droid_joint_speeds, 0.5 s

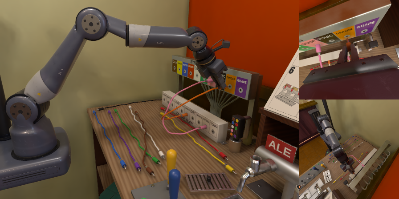R joints 19 47 45 15 52 -24, 748 -188 1122, 62 0 -79, 0 -100 0, 13. Torso joints 518. Base. Camera 164 -813 1335, 38 86 -32, 91 -41 0

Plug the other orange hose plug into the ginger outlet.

[-0.02, 0.10, -0.17, -0.05, 0.06, 0.04, 1.00, 0.000, 0.000, 0.000, 0.000]
